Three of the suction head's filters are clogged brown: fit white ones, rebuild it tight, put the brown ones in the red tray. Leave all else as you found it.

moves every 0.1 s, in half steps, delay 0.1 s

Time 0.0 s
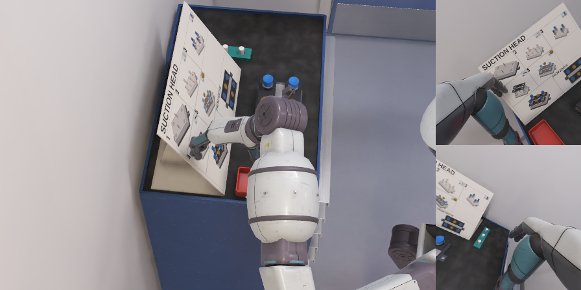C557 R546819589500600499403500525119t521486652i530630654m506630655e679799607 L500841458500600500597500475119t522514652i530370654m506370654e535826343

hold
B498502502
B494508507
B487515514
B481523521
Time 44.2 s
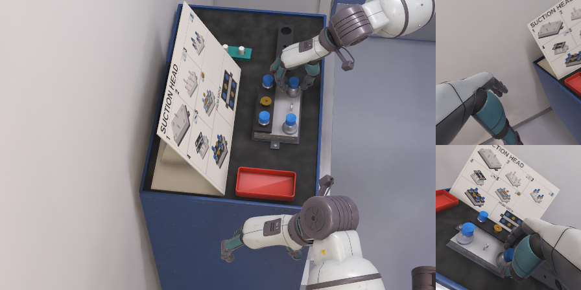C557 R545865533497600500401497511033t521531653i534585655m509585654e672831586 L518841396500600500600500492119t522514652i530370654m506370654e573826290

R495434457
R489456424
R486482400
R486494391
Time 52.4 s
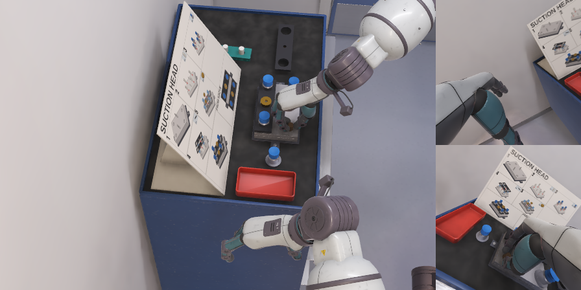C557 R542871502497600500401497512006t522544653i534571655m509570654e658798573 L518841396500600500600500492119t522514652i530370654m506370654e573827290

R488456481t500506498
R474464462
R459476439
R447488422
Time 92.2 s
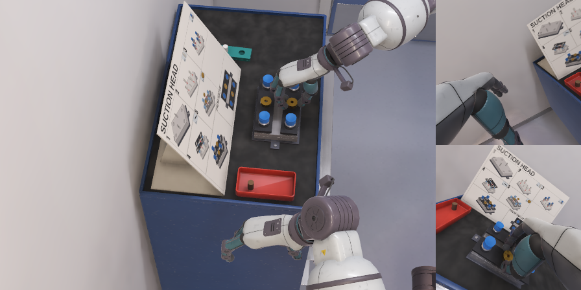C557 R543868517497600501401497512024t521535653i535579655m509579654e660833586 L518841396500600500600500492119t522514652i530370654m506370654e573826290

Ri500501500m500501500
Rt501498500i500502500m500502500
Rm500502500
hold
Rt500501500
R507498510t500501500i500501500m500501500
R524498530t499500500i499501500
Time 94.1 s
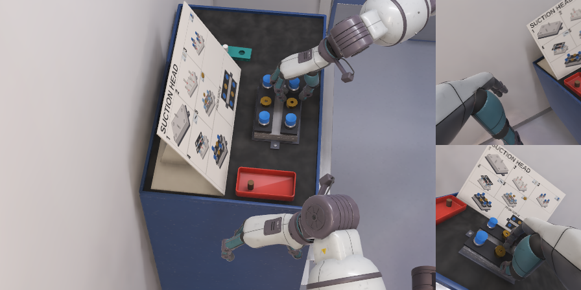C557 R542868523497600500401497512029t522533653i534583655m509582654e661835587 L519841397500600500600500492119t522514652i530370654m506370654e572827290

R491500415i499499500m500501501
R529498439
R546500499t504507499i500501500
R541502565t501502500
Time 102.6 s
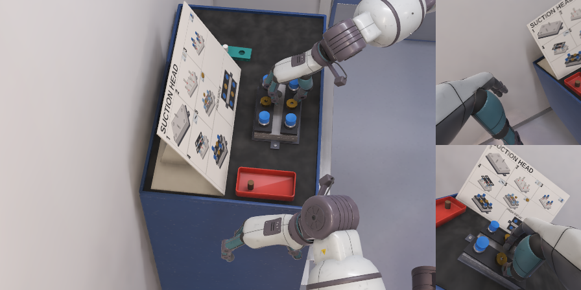C557 R540869517498600501401498511036t510526653i533583655m509583654e657826585 L519841397500600500600500492119t522514652i530370654m506370654e572826290

R545498490t510508499
R539502559t502502500
R510504587
R473504564m499489497
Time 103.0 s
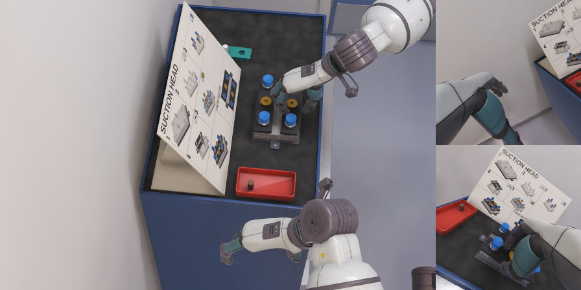C557 R546868518497600500401497511035t523533653i535589656m510589656e664837587 L518841395500600500600500493119t522514652i530370654m506370654e573827289

R454500508t499500500i498491499m500496499
R461498439m500499500e450422480
R491500415i500499500m500501501
R531500438t508505500
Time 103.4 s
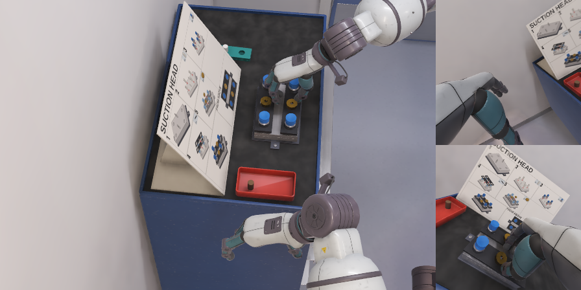C557 R540869517499600500401498511036t511525653i533582655m509582654e657826584 L518841397500600500600500492119t522514652i530370654m506370654e572827290

R547498496t508509499m500501500
R540500563t502502500
R510502587
R473504563t499499500m499488497
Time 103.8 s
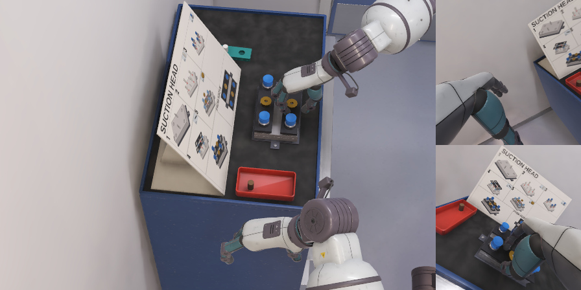C557 R546868518497600500401497511035t522534653i536589656m510589656e664837587 L518841395500600500600500493119t522514652i530370654m506370654e573827289

R463502517i498491498m500496499
R484500469m500499500
R507500454i500499500m500501500
R513500473i500501500
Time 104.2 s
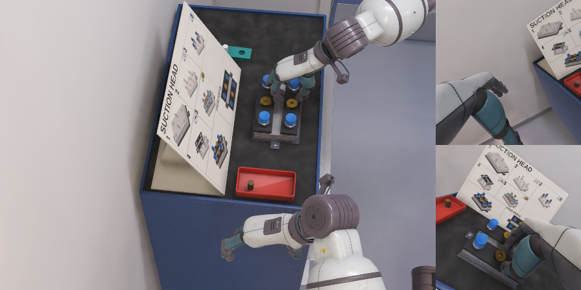C557 R543869519498600500401498511029t521532653i534582654m509582654e661832586 L518841396500600500600500492119t522514652i530370654m506370654e573827290

hold
hold
R498500501
Rt500503500i500498500m500498500
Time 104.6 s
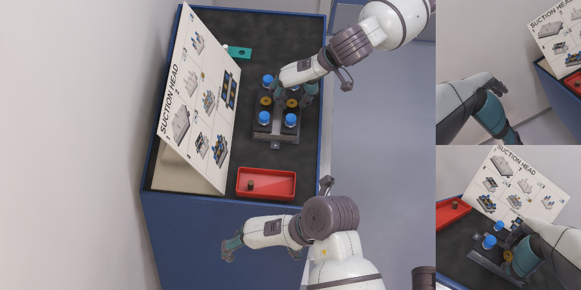C557 R544869518498600500401498512029t521533653i534583654m509583654e661831586 L518841396500600500600500492119t522514652i530370654m506370654e573827290

Rt500506500i500494500m500494500
R500500500i500491500m500496500
Rt500499500i500496500m500496500
Rt501508498i499498499m500497499
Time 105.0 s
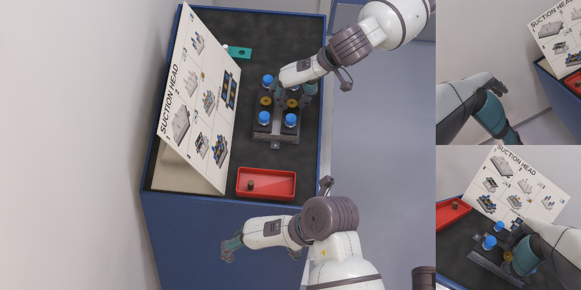C557 R543869517498600500401498511023t521535653i534579655m509580655e661831586 L518841396500600500600500492119t522514652i530370654m506370654e573827290

Rt502519495i498494498m499493497
Rt503525493i498491497m499491496
Rt502520494i499492497m499492497
Rt502521493i499489496m500490496
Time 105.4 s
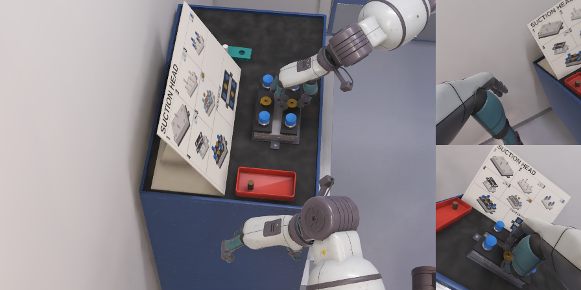C557 R544869517498600500401498511020t522538653i534579654m509578654e661831586 L518841396500600500600500492119t522514652i530370654m506370654e573827290

Rt502524492i498488496m500489496
R498500501500504500500t502527491i498487496m500487495
R498500501500510500500t502528490i498486496m499487495
R498500501500516500500
R498498501500520500500
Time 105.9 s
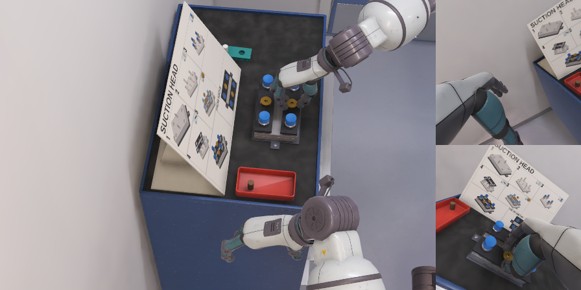C557 R544869517498600500402498518019t521538653i534577654m509578654e660829585 L518841396500600500600500492119t522514652i530370654m506370654e573827290

R499498502501520502500
R499500502501520502500
R499498502500520500500
R498498501502520499500t506528490i497488496
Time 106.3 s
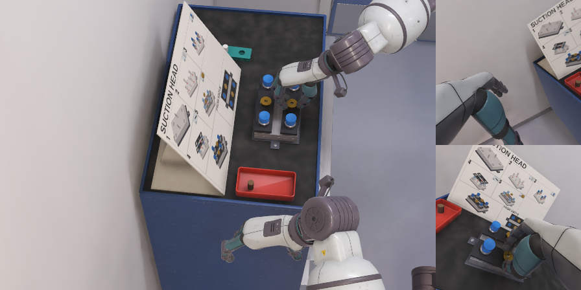C557 R544869517497600500405497532019t518538653i535577654m509578654e658825584 L518841396500600500600500492119t522514652i530370654m506370654e573827290

R498498501502520499500e483478493
R499498502500520500500
R499498502500520500500
R499498502500520500500t509528490
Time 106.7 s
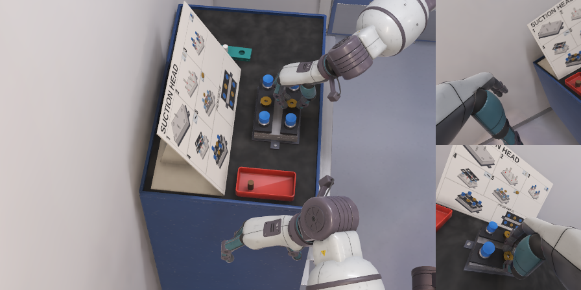C557 R543869517498600501410498544018t516538652i534576654m509578654e655821583 L518841396500600500600500492119t522514652i530370654m506370654e573826289

R499498502502518499500
R501498502502514499500t511528490m499486494
R501498504500510500500
R501498504500508500500
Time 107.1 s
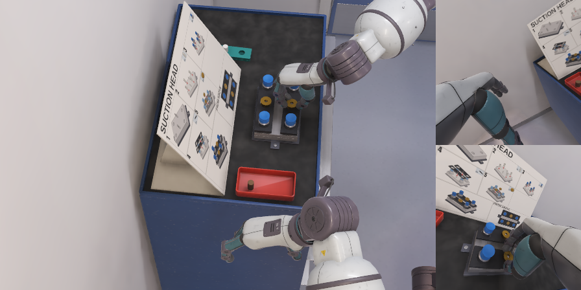C557 R543869517498600502415497552018t516538652i534576654m509578654e653818581 L518841396500600500600500492119t522514652i530370654m506370654e573826290

R499498504500508500500t512528491
R499498502500508500500
R499498502500508500500
Rt513528490i497488496
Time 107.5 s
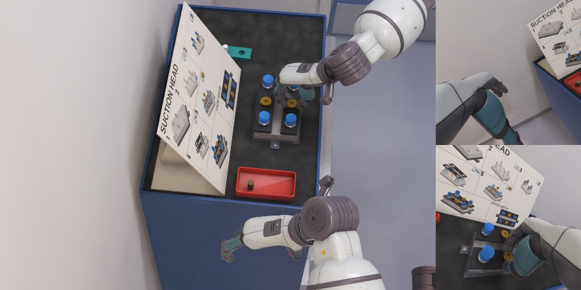C557 R543869517498600501417497556018t516538653i534576654m508578654e653816581 L518841396500600500600500492119t522514652i530370654m506370654e573826290

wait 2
R501498502t508516496i498493498m500493497
Rt500502500i500499500m500499500
R501496502t500499500i500501500m500501500
hold
R500496500t501500500m500501500
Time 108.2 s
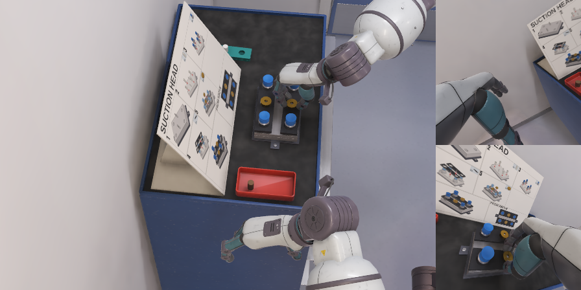C557 R543868517498600502417497556022t516536653i535578654m508579655e653816580 L518841396500600500600500492119t522514652i530370654m506370654e573827290

R500492500t500500499i500501500m500501500
R496476501t500496500i500504500m500505500
R492460502500498500500t502498500i499502500m500502500
R480460502500488500500t503497500i499503500m500502500
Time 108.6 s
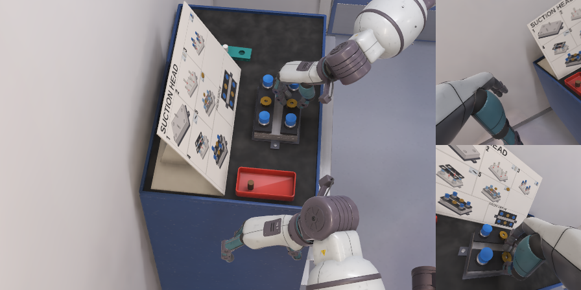C557 R543865518498600502418497557026t516534653i535580654m508582654e653814580 L518841396500600500600500492119t522514652i530370654m506370654e573827290

R468470504500476500500t503499500
R458484506500468500500t503500500m501500500
R454492508500466500500
R452496508500464500500
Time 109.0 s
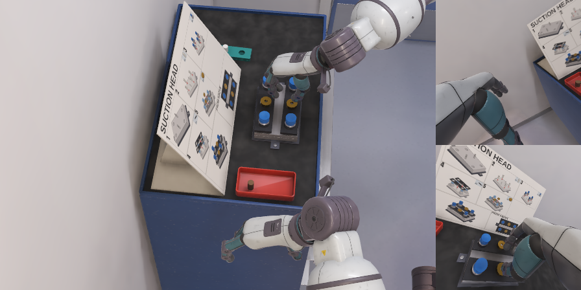C557 R536859518498600502409498541029t520533653i534582654m509582654e652814579 L518841396500600500600500492119t522514652i530370654m506370654e573827290

R454500508498464501500
R460506506499466502500
R470512505499470502500
R482510503499480502500
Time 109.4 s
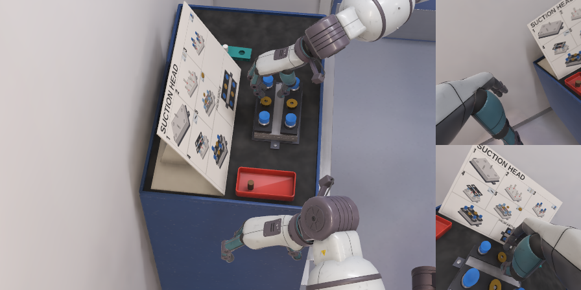C557 R527860519498600501402498517029t521533653i534582654m509582654e650816580 L518841396500600500600500492119t522514652i530370654m506370654e573826290

hold
hold
hold
hold
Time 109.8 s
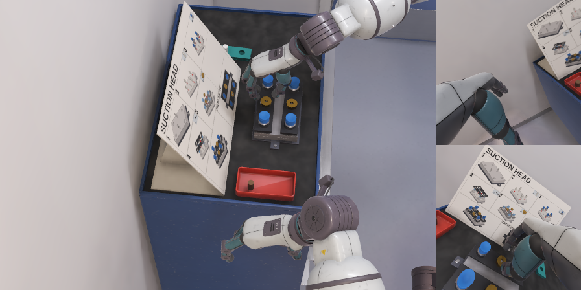C557 R526861520497600500401497511029t521533653i534582654m509582654e650817580 L518841396500600500600500492119t522514652i530370654m506370654e573826290

hold
R502502499
hold
hold
hold
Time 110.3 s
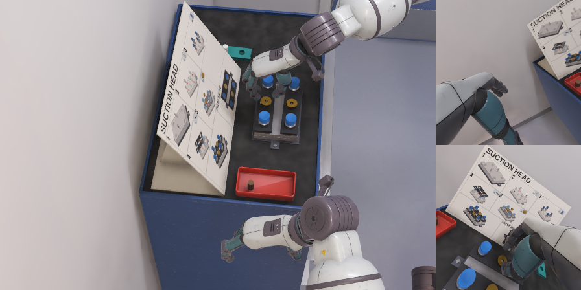C557 R526861520497600500401497511029t521533653i534582654m509582654e650817580 L518841396500600500600500492119t522514652i530370654m506370654e573827290

R501514498
R503530497
R504538499e498522507
R503532497
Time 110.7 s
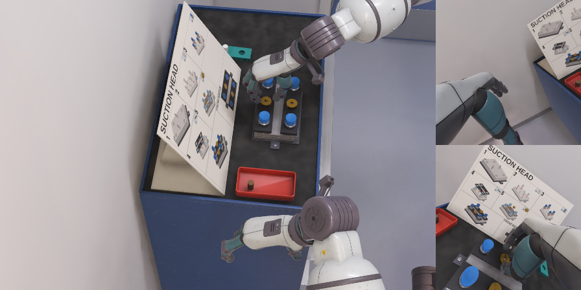C557 R526865519497600500401497512029t521533653i534582654m509582654e650818581 L518841396500600500600500492119t522514652i530370654m506370654e573827289

R511520476
R514506456
R488498466
R462500493m500493498
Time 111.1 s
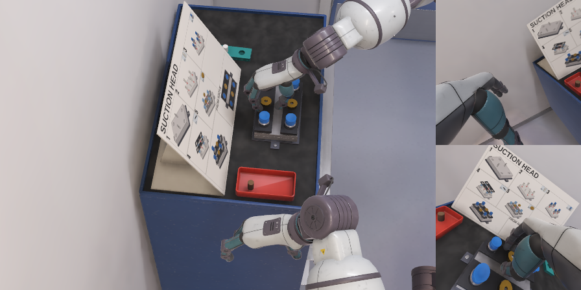C557 R527868514497600500401497512030t521533653i534582654m509586655e648817580 L518841396500600500600500492119t522514652i530370654m506370654e573826290

R468500547m500495498
R498500584m500499499
R534500571m500501500
R552502526t493509499m500501501
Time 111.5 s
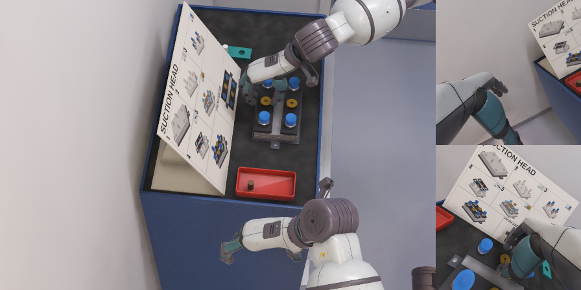C557 R525868525497600500401497512031t522530653i534582654m509582654e652822582 L518841396500600500600500492119t522514652i530370654m506370654e573827289

R534502454
R500498412t500501500e463456480
R468498424i500489498
R454500472i499492498
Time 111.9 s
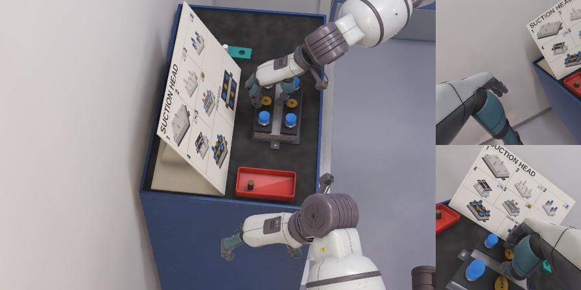C557 R527868514497600500401497512031t521534653i534583655m509587656e648818580 L518841396500600500600500492119t522514652i530370654m506370654e572827290

R470498545i500499500m500495498
R501502587m500499499
R536502571
R549504525t492508498
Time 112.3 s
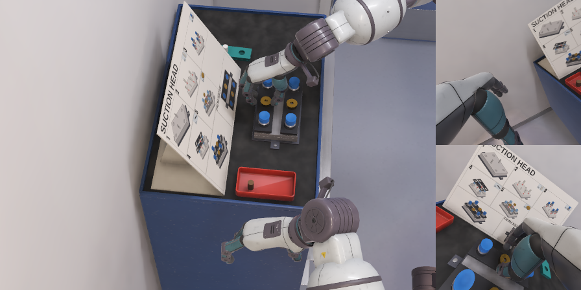C557 R526868525497600500401497512031t523531654i534582654m509582654e652823582 L518841396500600500600500492119t522514652i530370654m506370654e573827289

R532502455t498503499
R500498412t500501500
R471498425i500490498e445442471
R456500474i499492499e454464479
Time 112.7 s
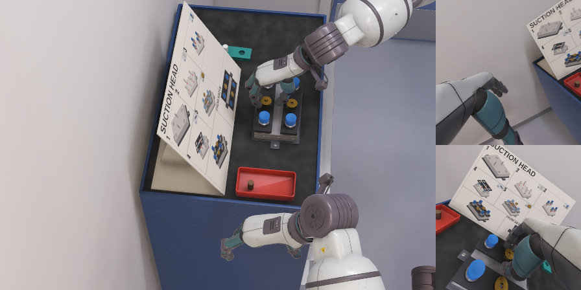C557 R527868514497600501401497512031t521534653i534583655m509587655e648817580 L518841396500600500600500492119t522514652i530370654m506370654e572827290

R470500545i500499500m500495499e494510502
R499500588m500499500e534548523
R536504571
R549504525t492508499i500501500
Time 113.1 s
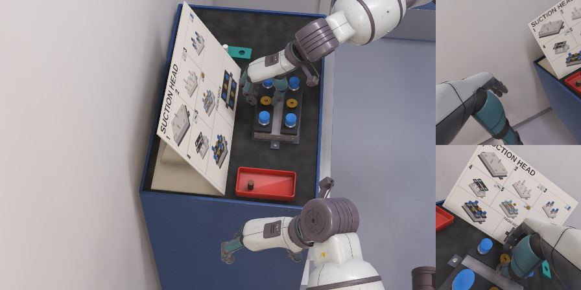C557 R526868525497600500401497512031t523531654i534582655m509582654e652823583 L518841396500600500600500492119t522514652i530370654m506370654e573826289

R532500453
R500498412t500501500
R469498426t501500500i500489498
R456500474i499492499
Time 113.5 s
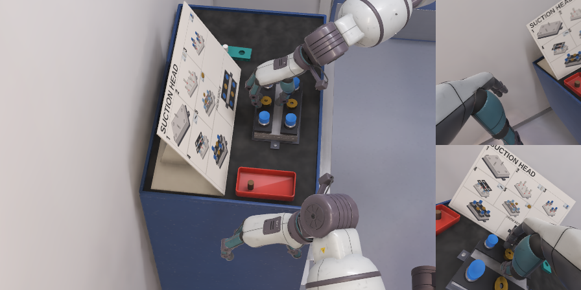C557 R526868514497600501401497512031t521534653i534583655m509587655e648817580 L518841396500600500600500492119t522514652i530370654m506370654e573826290

R471500542i500499500m500495499
R499502588m500499500
R534502571
R549502525t492508498
